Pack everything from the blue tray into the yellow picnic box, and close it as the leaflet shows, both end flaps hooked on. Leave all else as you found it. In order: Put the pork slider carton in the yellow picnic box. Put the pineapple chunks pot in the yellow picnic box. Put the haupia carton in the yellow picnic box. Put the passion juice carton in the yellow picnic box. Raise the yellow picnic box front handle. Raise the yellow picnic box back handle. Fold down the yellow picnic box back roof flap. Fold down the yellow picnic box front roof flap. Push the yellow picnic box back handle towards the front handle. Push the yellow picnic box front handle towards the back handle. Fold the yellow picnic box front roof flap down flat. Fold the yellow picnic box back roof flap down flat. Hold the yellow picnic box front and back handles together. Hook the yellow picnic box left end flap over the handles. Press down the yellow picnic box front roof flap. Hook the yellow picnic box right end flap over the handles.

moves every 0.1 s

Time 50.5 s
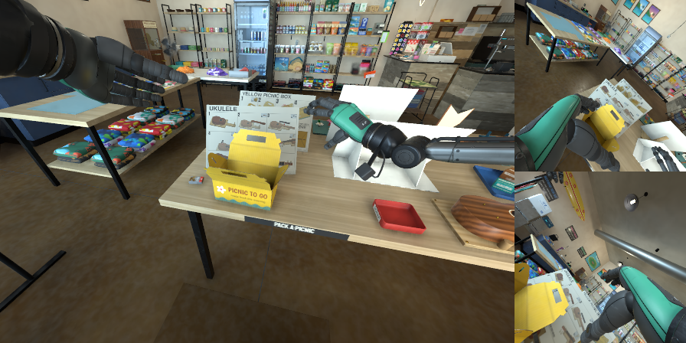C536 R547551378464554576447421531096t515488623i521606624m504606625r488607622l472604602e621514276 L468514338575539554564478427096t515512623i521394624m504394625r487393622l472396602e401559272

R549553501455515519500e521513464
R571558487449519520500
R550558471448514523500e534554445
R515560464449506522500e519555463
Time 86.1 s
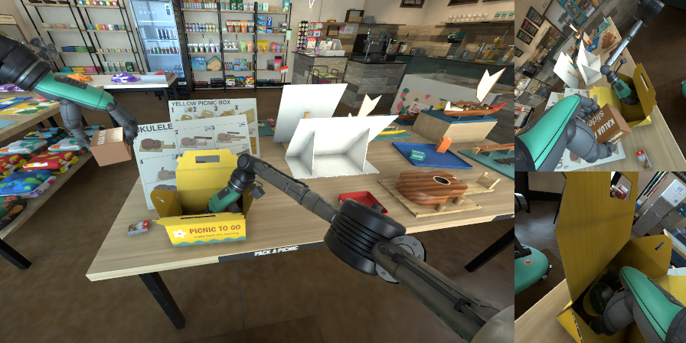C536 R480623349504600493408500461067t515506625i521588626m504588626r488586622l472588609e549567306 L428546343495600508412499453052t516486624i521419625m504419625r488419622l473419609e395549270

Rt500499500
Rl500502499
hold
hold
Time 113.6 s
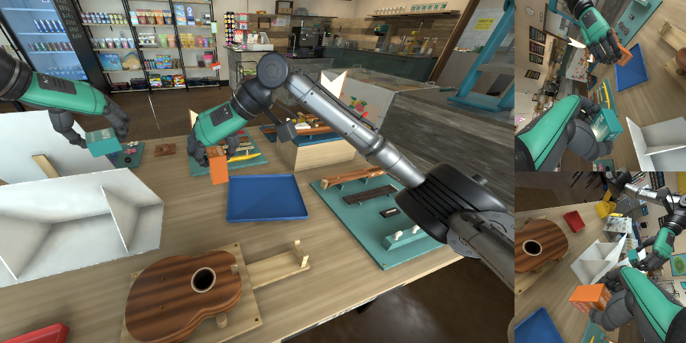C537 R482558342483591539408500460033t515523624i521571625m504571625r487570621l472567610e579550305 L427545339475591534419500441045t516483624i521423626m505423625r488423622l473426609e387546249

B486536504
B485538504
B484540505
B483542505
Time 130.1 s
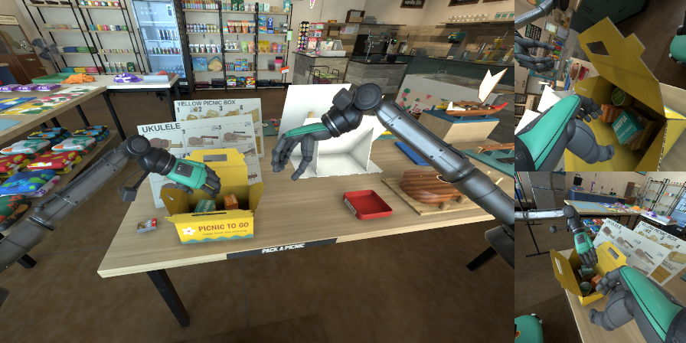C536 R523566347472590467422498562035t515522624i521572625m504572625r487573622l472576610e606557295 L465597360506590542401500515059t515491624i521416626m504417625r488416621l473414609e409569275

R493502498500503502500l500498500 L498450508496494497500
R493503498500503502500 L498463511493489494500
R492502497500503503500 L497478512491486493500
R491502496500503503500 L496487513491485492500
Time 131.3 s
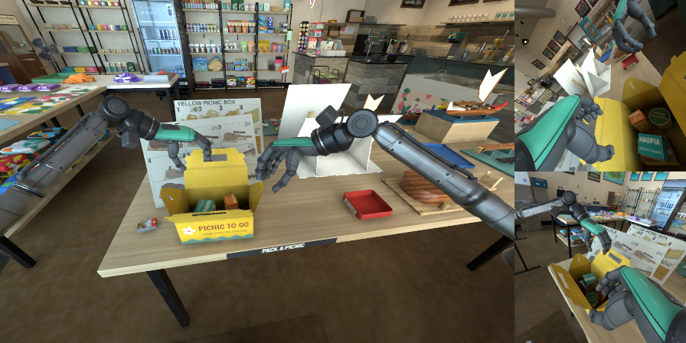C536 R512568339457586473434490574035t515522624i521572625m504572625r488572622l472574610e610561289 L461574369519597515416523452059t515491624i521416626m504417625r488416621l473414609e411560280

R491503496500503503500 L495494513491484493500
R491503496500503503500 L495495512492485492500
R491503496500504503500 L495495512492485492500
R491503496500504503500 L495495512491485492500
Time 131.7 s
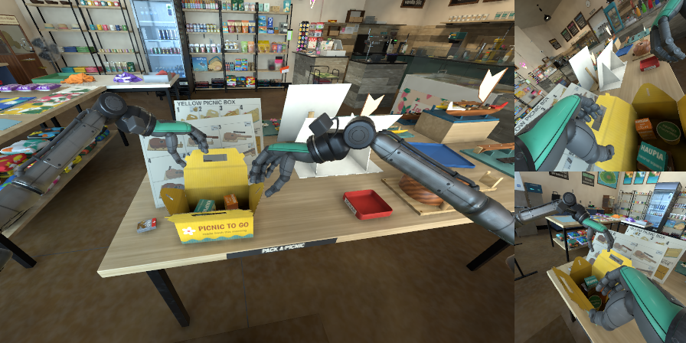C536 R508568336452584475438487577035t515522624i521572625m504572625r488572622l472574610e611562288 L460572372527596507431524432059t515491624i521416626m504417625r488416621l473414609e411559281

R491503496500504503500 L495494512491484492500
R491503496500504503500 L495494513492484492500
R491502496501504503500e512493490 L495494513492485493500
R491503495501504503500e512493490 L495494513491485493500
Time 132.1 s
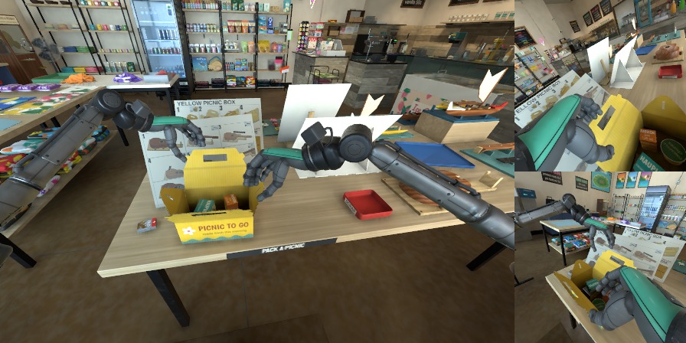C536 R504569333447582479443484581035t515522624i521572625m504572625r488572622l472574610e612562287 L458568376536593502451521415059t515491624i521416626m504417625r488416621l473414609e411558282

R491503495500504503500e510494491 L494495513491485492500
R491503496499504503500 L494496513492485492500
R491502496500503503500 L494496513492485492500
R491503496500503503500 L494499513491484493500
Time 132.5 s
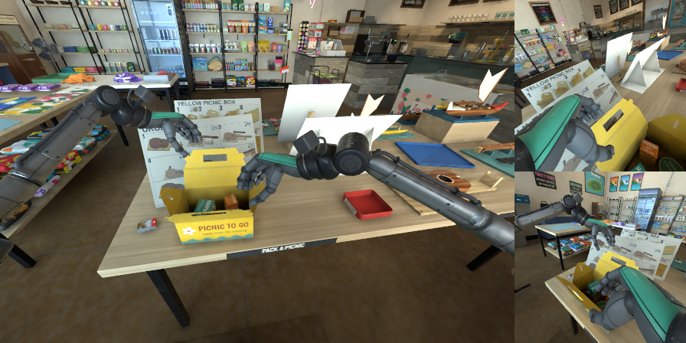C536 R500570330443580481448482583035t515522624i521572625m504572625r488572622l472574610e612563286 L457566379546589500473514405059t515491624i521416626m504417625r488416621l473414609e412557283

R491503496500503503500 L494501514491484493500
R492502497500503502500 L494503515491485492500
R494502497500503502500 L494505515492485492500
R495502498500503502500 L494508515492485492500
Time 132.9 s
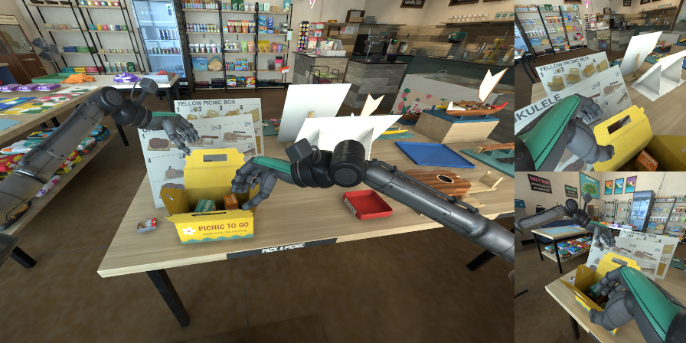C536 R497570328440578484452481586035t515522624i521572625m504572625r488572622l472574610e611564285 L455567383556583501496503400059t515491624i521416626m504417625r488416621l473414609e413556284

R495502498500502502500 L494510514492485493500
R495502499500502501500 L495508513493487494500
R496502500500502501500 L495506511494490495500e487500492
L496504508
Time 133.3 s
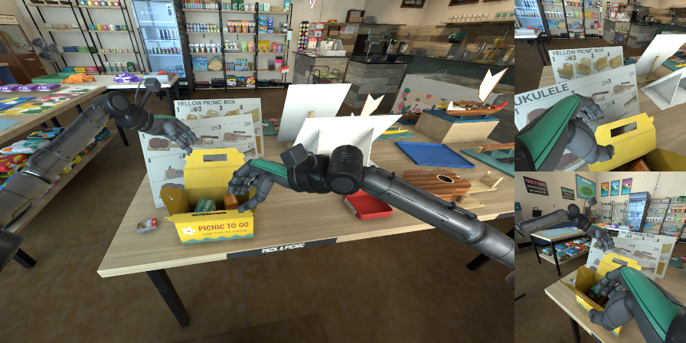C536 R496570327438577486455480587035t515522624i521572625m504572625r488572622l472574610e611566285 L454569386562579502512494401059t515491624i521416626m504417625r488416621l473414609e414556285

hold
L499501505
hold
R499503502t500503500i500497500m500498500r500497500l500498500 L499502506t500497500i500502500m500502500r500503500l500503500
R495513502503500500500t500505500i500495500m500496500r500494500l500496500 L501510508497500501500t500491500i500508500m500508500r500508500l500509500
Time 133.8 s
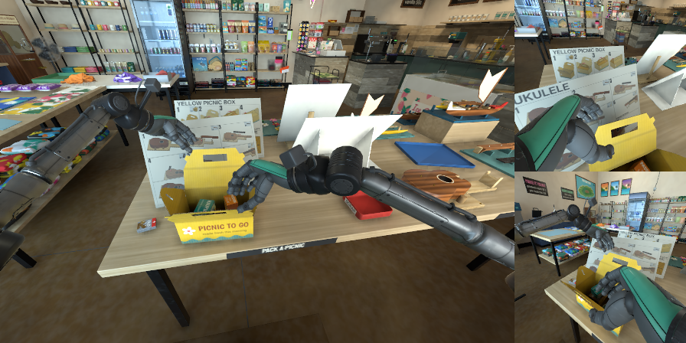C536 R495571327438577486455479587032t515524624i521570625m504571625r488571622l472573610e611566285 L454570387562578502513493401057t515489624i521417626m504418625r488418621l473416609e414556285

R491523502505501500500t500505500i500495500m500496500l500496500 L505519510494500501500t500488500i500511500m500512500r500512500l499512500
R489527506506502500500t500505500i500495500m500496500r500495500l500495500 L508525510492500501500t500489500i500512500m500512500r500512500l499512500
R488525512507502500500t500501500i500499500m500501500 L509526507491500502500t500490500i500513500m500511500r500512500l500510500
R488519518506503499500t500505499i500497499m500499500 L510521500490500502500t500491500i500506500m500504500r500505500l500505500
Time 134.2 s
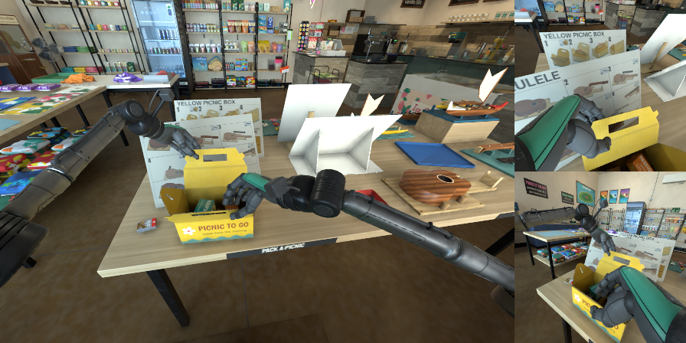C536 R491580329438578494457472586023t515528624i521565625m504567625r488565622l472568610e608572284 L457579388560579494513483402031t515477624i521431626m504431625r488431621l472430609e420555288

R488514522505505499500t500501500i500499500m500498500 L511515493490500502500t500497500i500505500m500504500r500504500l500503500
R488510524505506499500t500503499i500498500m500499500 L510510488491501502500t500497500
R489510524505506499500t501509497i500495499m500498499 L510509486491501501500t500497499i500505499
R490509524504506499500t501515496i500492498m500497499r500496500l500495500 L510508485492501502500t501490497i500507498m500503499
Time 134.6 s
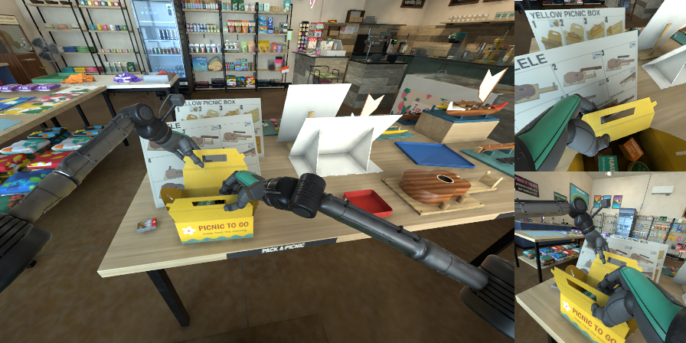C536 R486585339439579505463466587013t516535623i521561624m504565624r488564622l472567610e601577287 L462584380558579482513469406019t515470624i521437625m504435625r488435621l472433609e421556288

R490509523503508498500t501512497 L510507485493501503500t500499500i501500500m500501500
R490507521503510497500t500506498r500496500 L510506487495502503500
R491506518502511497500t499486504i500507502m500501501r500503500l500503500 L508505489497502503500i500496501
R493507517501512498500t498483504i500508502e486509502 L505504495498502502500i500499500
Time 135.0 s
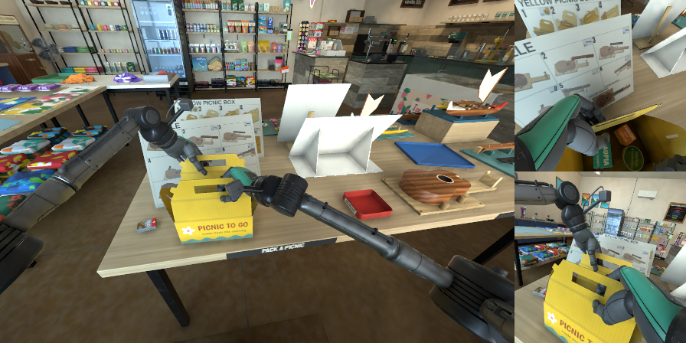C536 R482586347443580516474464590013t516534623i521561625m504564625r488562622l472565610e592581289 L466585373554581477513465407019t515470624i521436626m504436625r488435621l472433609e418558286

R495508518500512498500t498484504i500508502e487508500 Le484499491
R496510519500511499500t499491502i500505501e489508499
R497512520500509500500t499496500
R497516520500505499500t499500499i500501500
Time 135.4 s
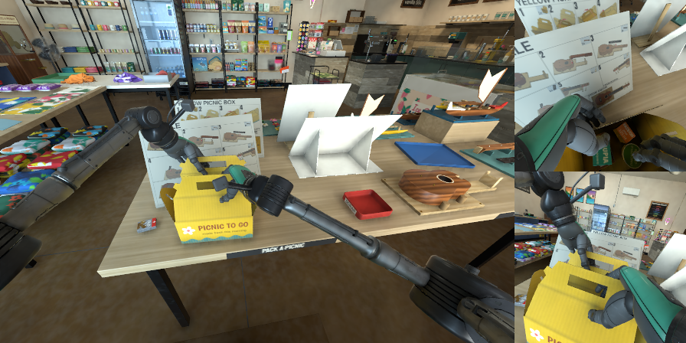C536 R481589354446581523487465593031t516521626i521569626m504564625r488565622l472566610e586584290 L466586373553581475512464407019t515470624i521436625m504436625r488435622l472433609e418557286

R497519519499503498500t498503499i500498499 Lr500501500
R497523516498502496500t499507499i500497499r500499500l500499500 L499501505
R497525513498502494500t500514498i500494499m500499500r500495500l500495500
R497524510498502493500t500517497i500493499m500498500
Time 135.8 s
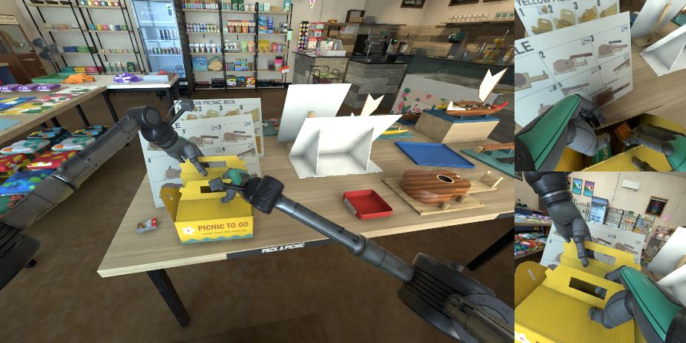C536 R480597360452585522488468594021t517528625i521565625m504564625r488562622l472563610e581585292 L466585372553581475512464407019t515470624i521436625m504436625r488435622l472433609e418557286

R498522507497502493500t500515496i500493498m500498499
R498515504t499510497i500494498m500498499
Ri500496499m500498499r500499500l501499500 Lr500501500
Rt499502500i500499500m500499500
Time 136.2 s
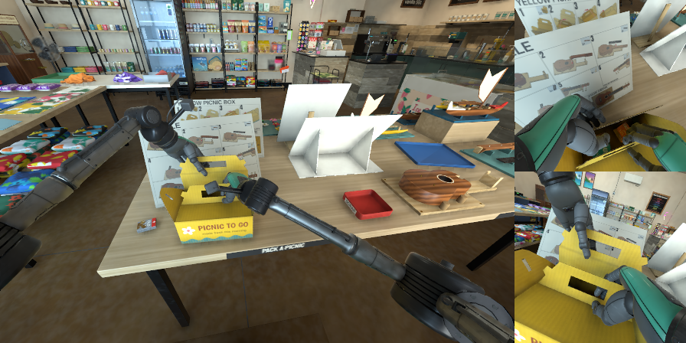C536 R480602360456587521488471595009t516537622i521560624m504561624r488559622l472561610e579585292 L466585372553581475512464407019t515470624i521436625m504436625r488435622l472433609e418557286

Rt499500501i500501501m500500501
Rt499498501m500501501
R500501502
R502489501500499502500t500500499
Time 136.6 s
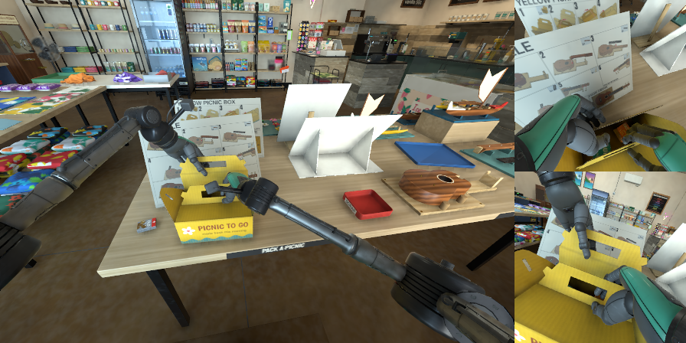C536 R481601360456587521488471595011t516535623i521561625m504562625r488559622l473561610e579585292 L466585372553581475512464407019t515470624i521436625m504436625r487435622l472433609e418557286

R506475500501498505500i500499499m500500499r500501500l500501500
R512463500500498506500t500500499i500500499m500501499r500502500l500502500e523489500
R517457501499498507500t500499500i500502500m500502500r500503500l500503500e526484502 L500502503r500501499
R520451502498498506500t500498500i500503500m500503500r500503500l500503500 L501504496
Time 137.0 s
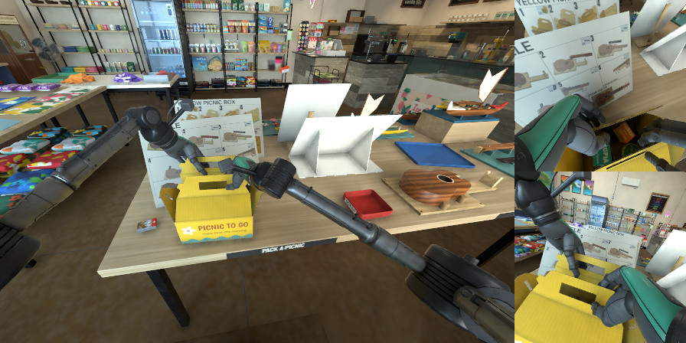C536 R485587360449583520488470595012t517535623i521562624m504563624r488561622l473563610e585581293 L466585372554581475512464407019t515470624i521436625m504436625r487435622l472433609e418557286

R522451501497498505500t499493501i500507501m500506501r500507500l500507500 L502507489
R519458501497499503500t499486502i500513501m500512501r500513500l500511500 L501509484
R515470502497499502500t499481502i500517501m500516501r500517500l500516500 L502511483
R508484503t499479500i500519500m500518500r500520500l500520499 L502513484
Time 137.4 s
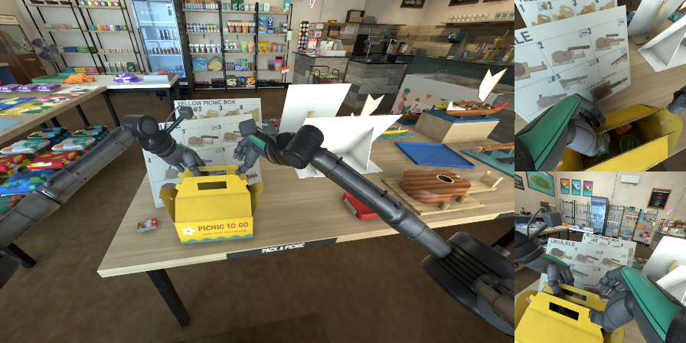C536 R493569359444581515488474596045t515518625i521578625m504578625r488577622l473578610e590575295 L467588365553581476512465407020t515471624i521436625m504436625r488433621l472433609e412561281

Rt500484500i500513500m500513500l500513500 L502514487
Rt500491500r500508499 L501511493r500504500
R499501502l500501500
Rl500502499 Lr500504500
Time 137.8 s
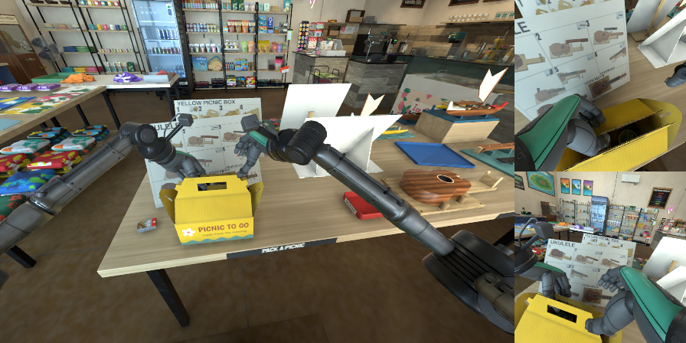C536 R493568359444581515487474596067t515506625i521588625m504588625r488588621l473589609e591574296 L467590361553581476512465407020t515471624i521436625m504436625r488434622l472433609e409564278

Lr500504500
hold
Rl500500501 Lr499504499
R499502502l500499501
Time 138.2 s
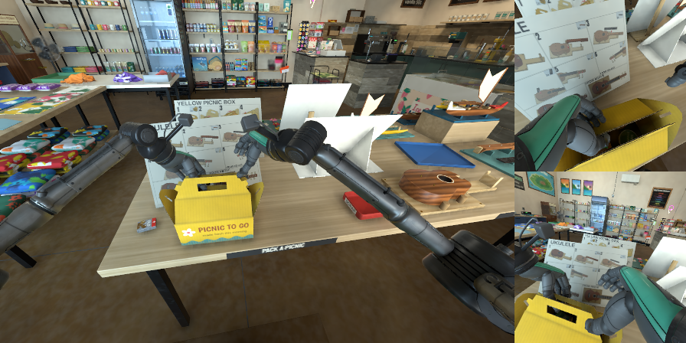C536 R493568359444581515488474596067t515506625i521588625m504588625r488589621l472591609e591574296 L467590361553581476512465407020t515471624i521436625m504436625r487435622l472433609e409564278

Rl500500501
R499502502 Lt501499500r500503499
hold
hold
L500509498499499502500
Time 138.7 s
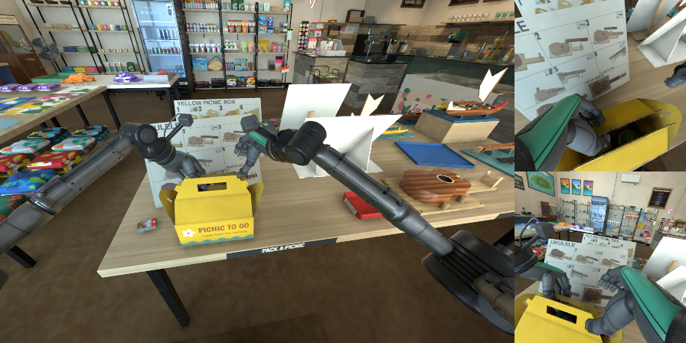C536 R493568359444581515488474596067t515506625i521588625m504588625r488589621l473589609e591574296 L467591361553581476512465407020t515471624i521436625m504436625r487436621l472433609e410564278

L500515493499499504500r501502500
L500519492498500505500t500499500
L498516495499500503500
L493500499502498497500r499500500
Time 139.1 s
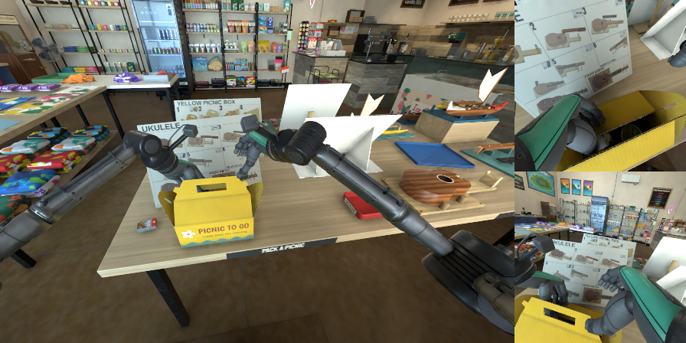C536 R493568359444581515488474596067t515506625i521588625m504588625r488589621l473589609e591574296 L467596357549584476514465407020t515471625i521436625m504436625r488438621l472433609e408565276

L485483503505497491500
L475470504509496488500t500499500r499498501
L466467502511496488500r500498501
L459469499512497488500
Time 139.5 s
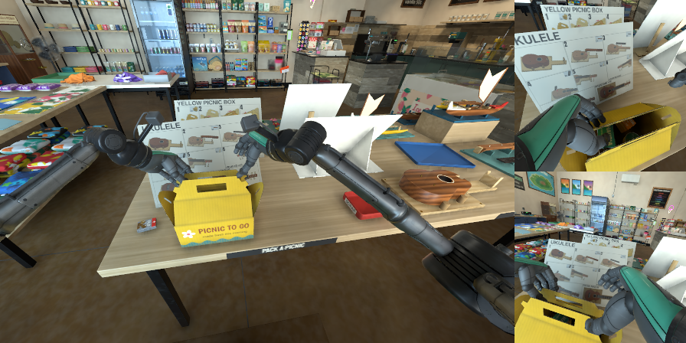C536 R493568359444581515487474596067t515506625i521588625m504588625r488589621l473589609e591574296 L457583358563577490515476404019t515470624i521436625m504436625r487436622l472433609e400566268

R498501502 L454475496512498489500t500501500r500499500e463492453
R492502501500501497500 L451486492513498489500e463492445
R484502499500501493500 L449495488513498489500
R477502498500501490500 L450508486513499488500
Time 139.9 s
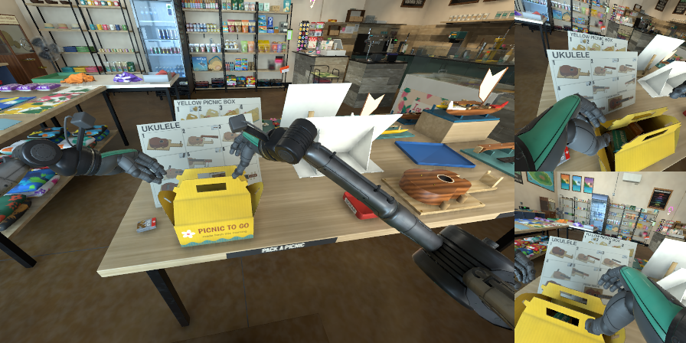C536 R490568359447584515487474596067t515506625i521588625m504588625r488589621l473589609e587574298 L440578354573569504515489402020t515471625i521436625m504436625r487435622l472433609e389565252

R474501497501502488500 L454517487512499488500
R476501498501502489500e478487515 L469525493508499490500
R481501499501501491500 L484525499504499493500
R490501501500501495500 L495518503501499496500
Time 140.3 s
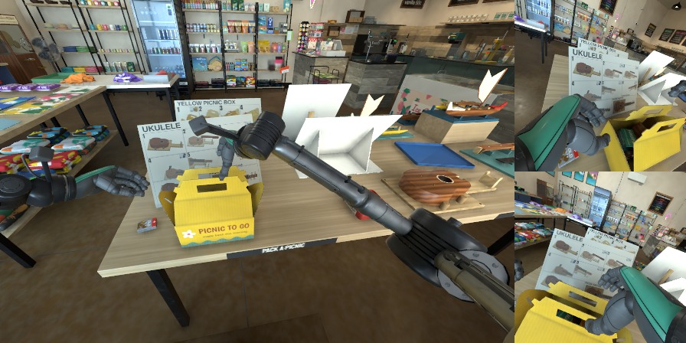C536 R481568357462591518485475596067t515506625i521588625m504588625r488589621l473589609e578570304 L428586349582556512515500401020t515471625i521436625m504436625r487435622l472433609e387568240

hold
R500501502500500500500
R499501501
hold
